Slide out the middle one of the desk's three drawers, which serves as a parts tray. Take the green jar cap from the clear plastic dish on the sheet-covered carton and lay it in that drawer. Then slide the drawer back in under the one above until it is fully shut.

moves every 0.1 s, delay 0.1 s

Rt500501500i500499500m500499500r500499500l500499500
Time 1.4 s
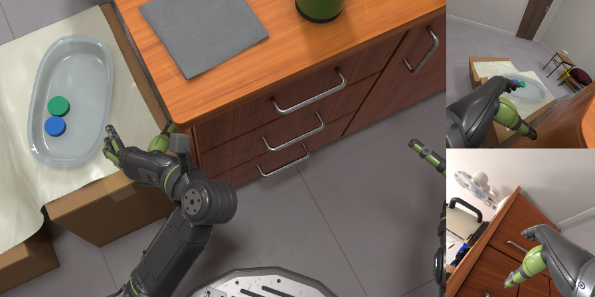C573 R590708318456506589589507544096t515488623i521606624m504606625r487607622l472604602e587737196 L464720323492551586598486517096t515512623i521394624m504394625r487393622l472396602e455736238

R497503502500498497500t500504501i500498501r500497500l500498501
R491508503499496492500t500514503i500493502m500496500r500495500l500497502e516497497
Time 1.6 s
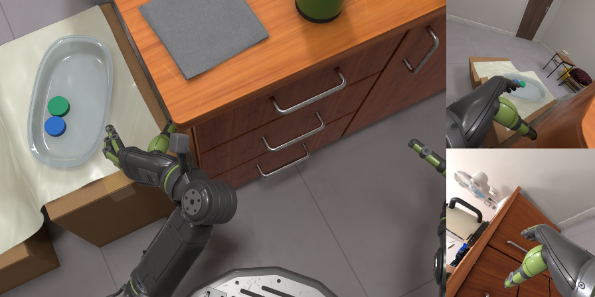C573 R589708318455506589589507544096t515489623i521605624m504606625r487606622l472603603e587737196 L464720323492551586598486517096t515512623i521394624m504394625r487393622l472396602e455736238

R483515505499493485500t500505501i500496501m500499500e522496497 L501499501
R477521507499490480500t500510502i500494501m500498500r500495500l500496502e521496499 L501499501
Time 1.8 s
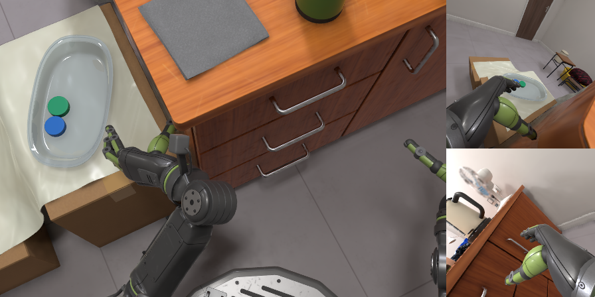C573 R587710319453510588588500547092t515495625i521601626m504604625r488603622l472602603e589736195 L464720323492551586598486517096t515512623i521394624m504394625r487393622l472396602e455735237

R472526508498488475500t500498499m500495500l500498501e520496502
R469529508499487472500t500500499m500495500r500496500l500497501e521495506
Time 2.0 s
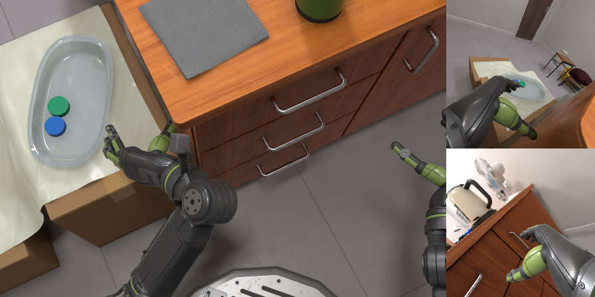C573 R581715320448519584583486554088t515498625i521598626m504604625r488600622l472600605e594735195 L464719324492551586598486517096t515512623i521394624m504394625r487393622l472396602e455736238

R467530509500485471500t500499499i500498499m500495500r500496500l500500501e521494510
R467531508500485472500i500499500m500499500r500496500e519494513
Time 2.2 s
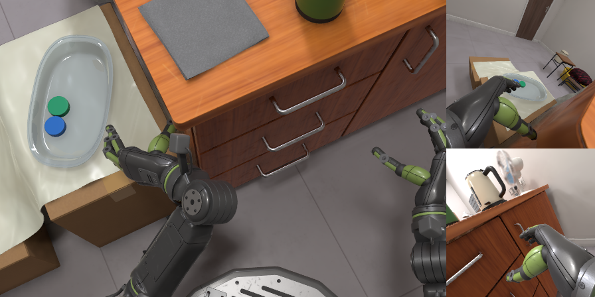C573 R574723322446530578572469562086t515497625i521597626m504599625r488598622l472599605e598734196 L464719323492551586598486517096t515512623i521394624m504394625r487393622l472396602e455736238

R467531508500485471500t500510501i500496500m500497500r500496500l500496502e517494517
R466532507500485471500t500505500i500496500m500495500r500496500l500497502e515494520
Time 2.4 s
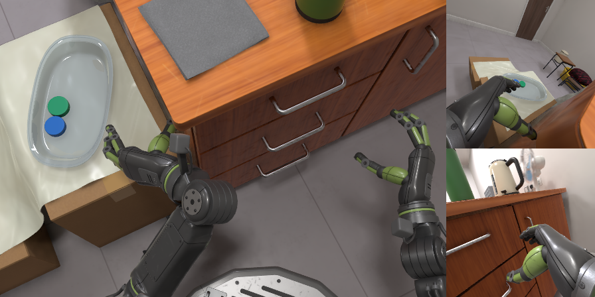C573 R566730323445541572557455569084t515498624i521596626m504598625r488595622l472599605e602733199 L464719324492551586598486517096t515512623i521394624m504394625r487393622l472396602e455736238

R466532507501485471500i500497500r500495500l500495502
R467532506502484472500t500501499i500497499m500495500r500495500l500496502
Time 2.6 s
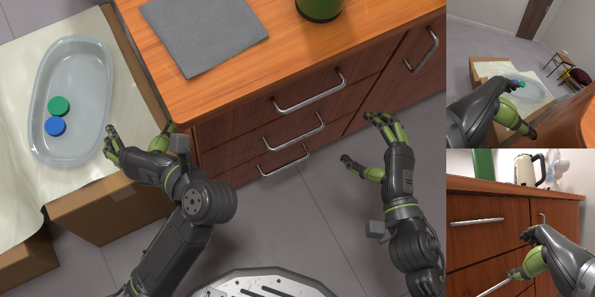C573 R559737324448553567538444574075t515504625i521592626m504595625r488593622l472595607e605732203 L464719324492551586598486517096t515512623i521394624m504394625r487393622l472396602e455736238

R466533506502484472500t500503500i500497500m500495500r500495500l500498501
R467533506502485472500t500504500i500496500m500495500r500496500l500495501
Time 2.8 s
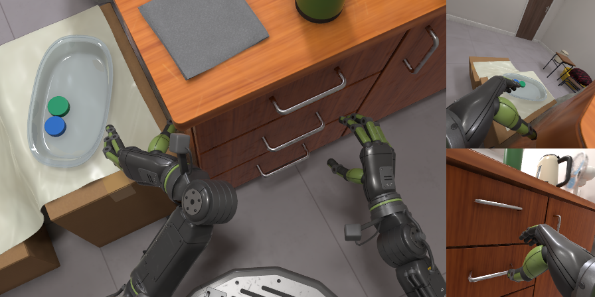C573 R552745325452562562516436575073t515504624i521591625m504593625r488590622l472593608e606731209 L464719324492551586598486517096t515512623i521394624m504394625r487393622l472396602e455735238

R470530506503485473500t500505500i500495500m500495500r500496500l500495501
R476526506503487476500t500505500i500495500m500494500r500496500l500494501
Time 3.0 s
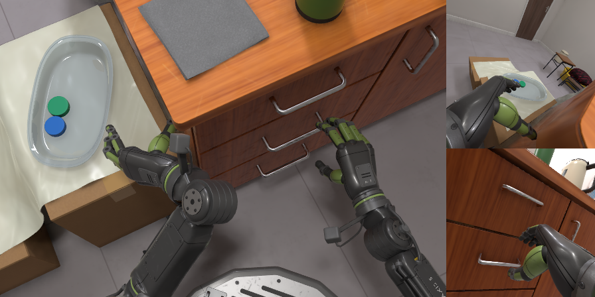C573 R545752326460570559494433574068t515506625i521589626m504589625r488587622l472590609e607730215 L464720324492551586598486517096t515512623i521394624m504394625r487393622l472396602e455735238

R483521507503490482500t500511500i500489500m500488500r500488500l500487500
R489515507502492487500t500511500i500488500m500488500r500488500l500488500
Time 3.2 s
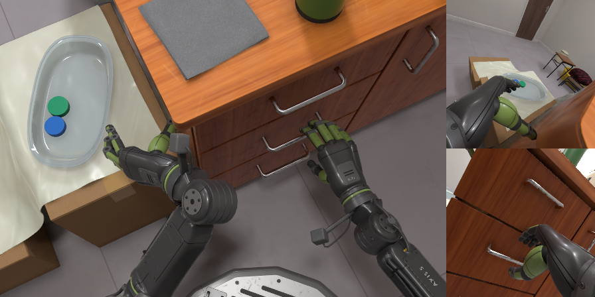C573 R540758327467574558476434571061t515509624i521585625m504586625r488585622l472586609e608728221 L464720324492551586598486517096t515512623i521394624m504394625r487393622l472396602e455735238

R495508505501495492500t500511500i500488500m500488500r500488500l500489500
Rt500503500i500499500m500499500r500496500l500498500
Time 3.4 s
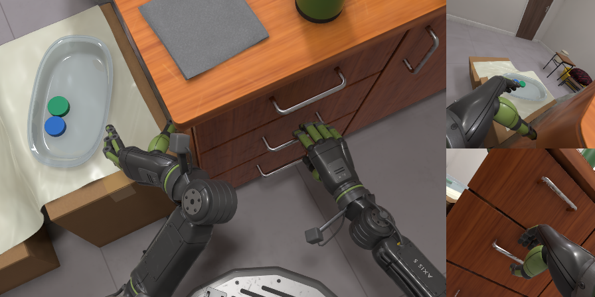C573 R539761329470576558467435568045t515517625i521577626m504577625r488576622l472576609e607727225 L464720324492551586598486517096t515512623i521394624m504394625r487393622l472396602e455735238

Rt500509498i500494499m500497499r500496500l500497500
Rt500503500i500496500m500496500
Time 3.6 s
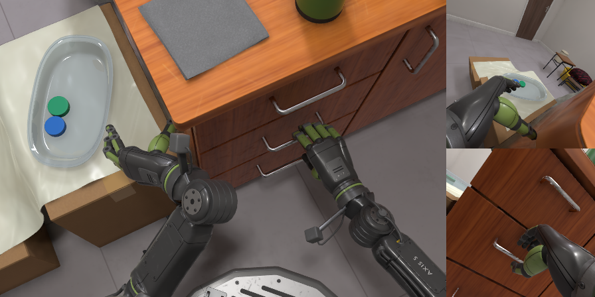C573 R539761329471576558465436568040t515520625i521575626m504575625r488572622l472574609e607726227 L464720324492551586598486517096t515512623i521394624m504394625r487393622l472396602e455735238

Rt500503500m500495500
Rt500498500i500501500m500499500
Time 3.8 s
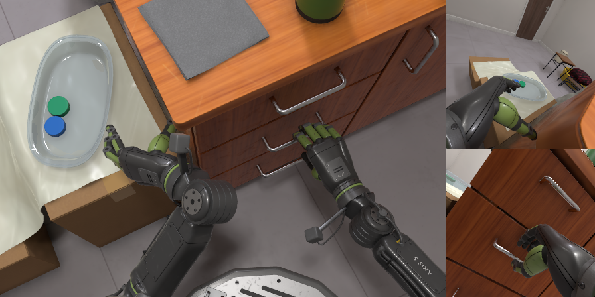C573 R539761329471576557466436568033t515524624i521571625m504572625r488571622l472573609e607726226 L464720324492551586598486517096t515512623i521394624m504394625r487393622l472396602e455735238

Rt501512497i500493498m500498499r500497500l500496500
R498504503t500504500i500496500m500495500
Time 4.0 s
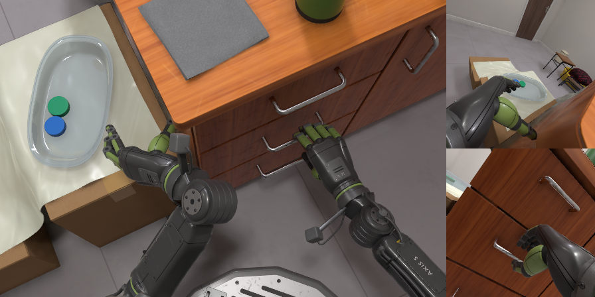C573 R539761329471576557466436568031t515525624i521570625m504571625r488570622l472572609e607726227 L464720324492551586598486517096t515512623i521394624m504394625r487393622l472396602e455735238

R494510507t500502501m500496501r500497500
R492514510t499497502m500497501
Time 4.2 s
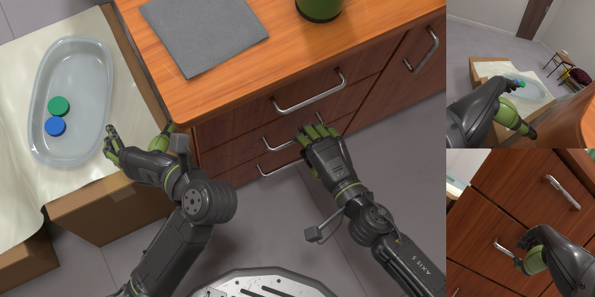C573 R538762330471576557466436568023t516529623i521566625m504568625r488568622l472569609e606726227 L464719324492551586598486517096t515512623i521394624m504394625r487393622l472396602e455735238

R493515511t500507498i500496499m500498499
R494515511t499500500i501500500m500499500
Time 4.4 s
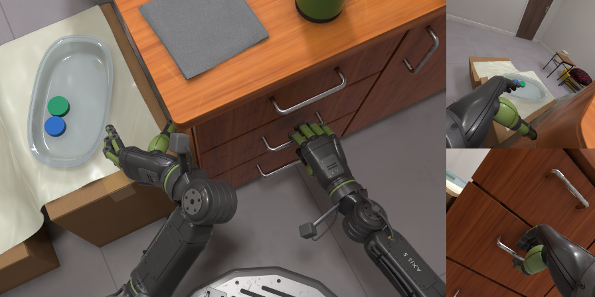C573 R536766332471576557466436568025t515527624i521566625m504567626r488567622l472569609e602728227 L464720324492551586598486517096t515512623i521394624m504394625r487393622l472396602e455735238

R494514510t500501500i500499500m500499500r500499500l500498500
R496510508t500500501i500497500m500496500r500495500l500495500
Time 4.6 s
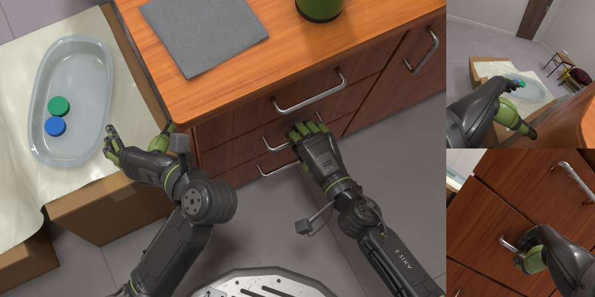C573 R534770335471576557466435568021t515529624i521565625m504566625r488567622l472569609e594730228 L464720324492551586598486517096t515512623i521394624m504394625r487393622l472396602e455735238

R499506504t500503501i500496500m500495500l500495500
R500502502t500504500i500496500m500496500r500495500l500495500
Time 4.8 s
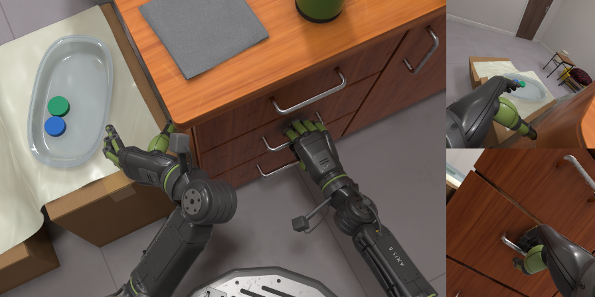C573 R534771336471576558466435568017t515530624i521562625m504563625r488563622l472565609e592731228 L464720324492551586598486517096t515512623i521394624m504394625r487393622l472396602e455735238

R499501502t500504500i500496500m500496500r500495500l500495500
Rt500505500i500496500m500495500r500495500l500495500
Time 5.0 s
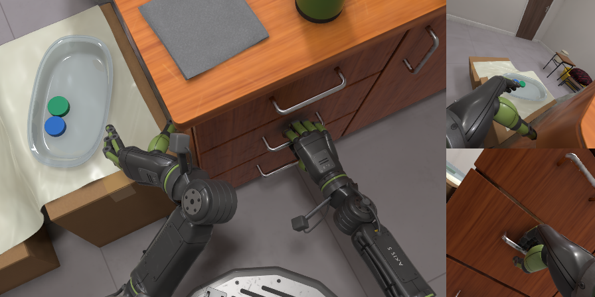C573 R534771336471576558466435568014t515532624i521561625m504561625r488562622l472563609e591731228 L464720324492551586598486517096t515512623i521394624m504394625r487393622l472396602e455735238

Ri500496500m500496500r500495500l500494500
R501500500t500504500i500496500m500496500r500495500l500494500
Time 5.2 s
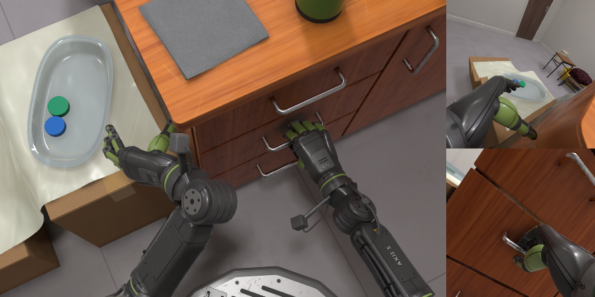C573 R534771337471576558466435568008t515535624i521558625m504558625r488558622l472560609e591731229 L464720324492551586598486517096t515512623i521394624m504394625r487393622l472396602e455735238

Rt500505500i500496500m500495500r500495500l500494500
Rt500505500i500495500r500495500l501500500
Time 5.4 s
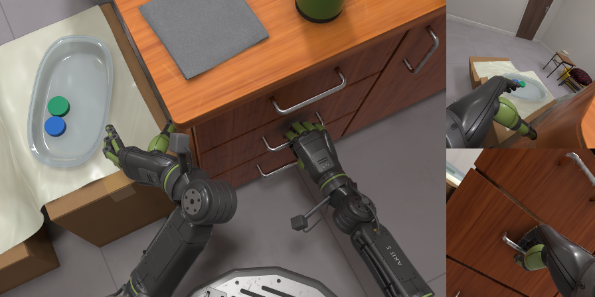C573 R534771337471576558466435568004t515537624i521556625m504556625r488555622l472557610e591731229 L464720324492551586598486517096t515512623i521394624m504394625r487393622l472396602e455735238

Rt500505500i500495500m500495500
Rt500502499i500499500m500499500l501498499
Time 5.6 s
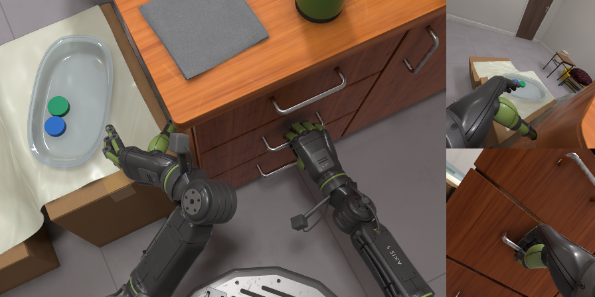C573 R534771337471576558465435568000t515540625i521554625m504553625r488552622l472557610e591731229 L464720324492551586598486517096t515512623i521394624m504394625r487393622l472396602e455735238

Rt501511496i499494498m500497499l500498499
Rt502522490i499488495m500494497
Rt504532484i498482492m500491496l501497499
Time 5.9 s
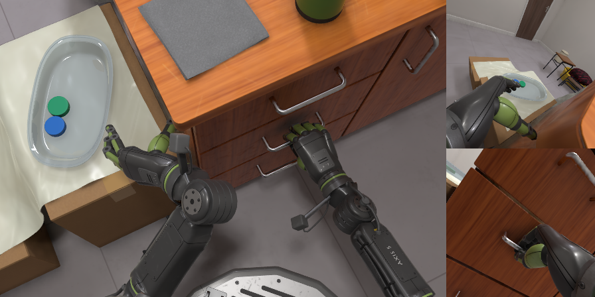C573 R534771337471576558465436568000t515543624i521553625m504551625r488551622l472557610e591731229 L464720324492551586598486517096t515512623i521394624m504394625r487393622l472396602e455735238

R500500500500501500500t504531484m501492496r500496500
Rm501493496l501497499
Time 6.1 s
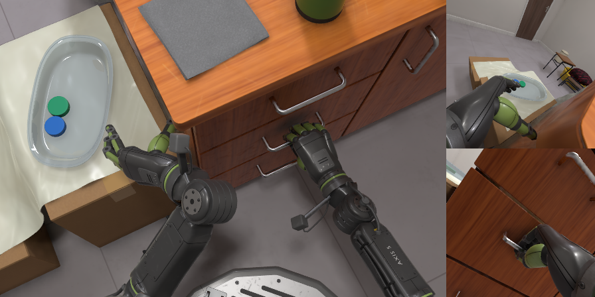C573 R534772337471577557465436568000t515545623i522552625m504549624r488551622l472557609e591731229 L464720324492551586598486517096t515512623i521394624m504394625r487393622l472396602e455735238

R500498500t504527485
hold
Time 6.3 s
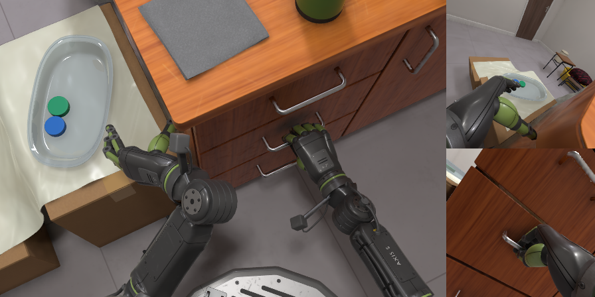C573 R534772337472577558466436569000t515548622i524551625m504548624r488549622l472558610e590731229 L464720324492551586598486517096t515512623i521394624m504394625r487393622l472396602e455735238

hold
Ri495483492
hold
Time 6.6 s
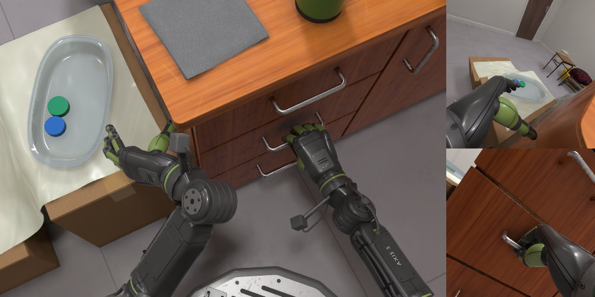C573 R534772337471577558466436568000t515548622i524551625m504548624r488548622l472558609e590731229 L464720324492551586598486517096t515512623i521394624m504394625r487393622l472396602e455735238

R500497500i496482491
R500496500t505526486
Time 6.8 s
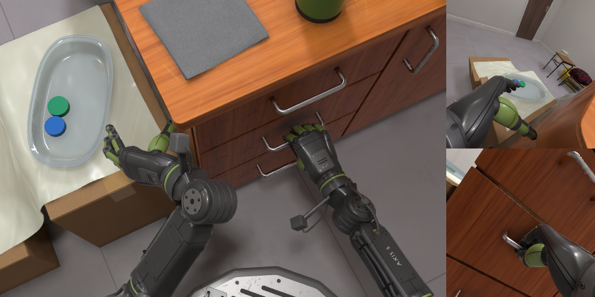C573 R534772337471577558466436568000t514548622i521553626m504548624r488548622l472558609e590731228 L464720324492551586598486517096t515512623i521394624m504394625r487393622l472396602e455735238

hold
hold
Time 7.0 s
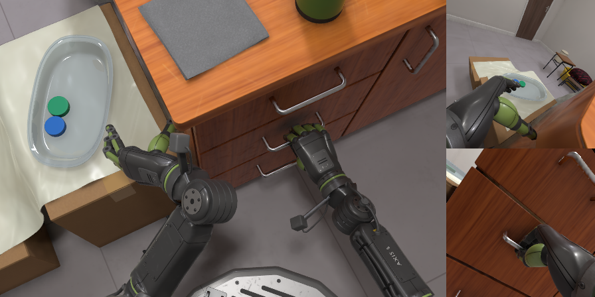C573 R534772337471577558466436568000t514547622i519553626m504548624r488548622l472558609e590731229 L464720324492551586598486517096t515512623i521394624m504394625r487393622l472396602e455735238

R502496497t505527485i500481491l501497499
R505496492
R509497483r501495497
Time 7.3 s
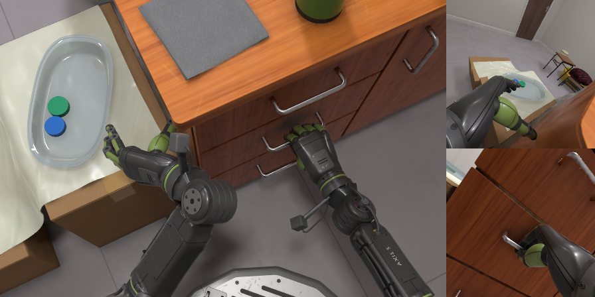C573 R534772336471577558466436568000t514547623i520553626m504548624r488548622l472558610e591731228 L464720324492551586598486517096t515512623i521394624m504394625r487393622l472396602e455735238

R513497472
R518496463l501496499
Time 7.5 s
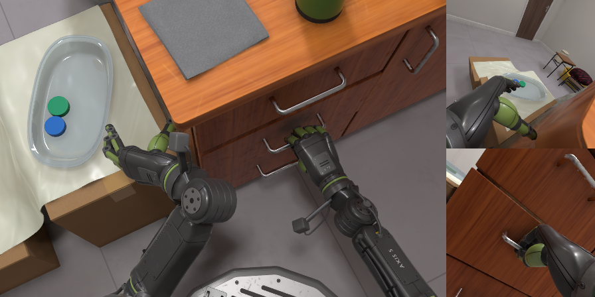C573 R535772334471577557466436568000t514548622i521553626m504548624r488548622l472559610e593731226 L464720324492551585598486517096t515512623i521394624m504394625r487393622l472396602e455735238

R521496456r501496498
R523497451 L500499499
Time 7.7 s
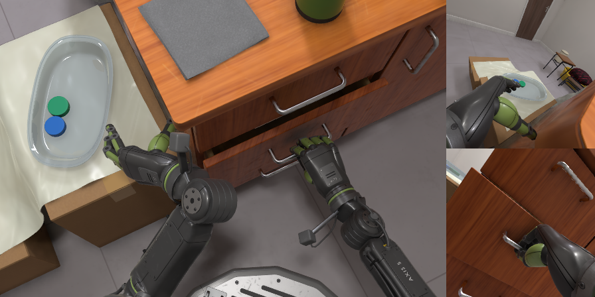C573 R539772325471577557466436568000t514547622i521553626m504548624r488547621l472559610e600732216 L464720324492551586598486517096t515512623i521394624m504394625r487393622l472396602e455736238

R524497450
R524496450r500497498
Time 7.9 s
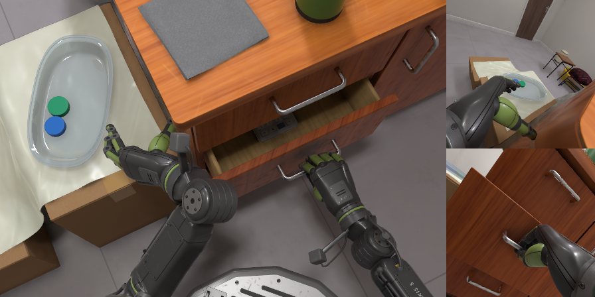C573 R543772318471577557466436569000t514548622i521553626m504548624r488547621l472559610e603732211 L464720324492551586598486517096t515512623i521394624m504394625r487393622l472396602e455735238

R524497449
R524497449
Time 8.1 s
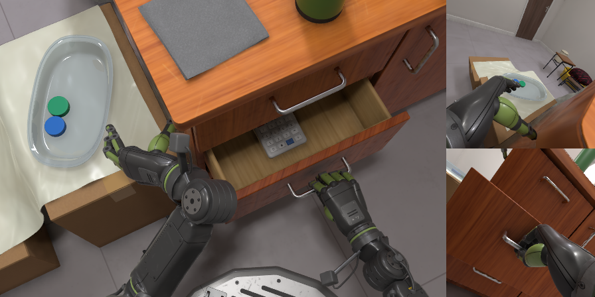C573 R548772308471577557466436569000t514547622i521553626m504548624r488548621l472559610e606731201 L464720324492551586598486517096t515512623i521394624m504394625r487393622l472396602e455735237

R524496449
R524496450
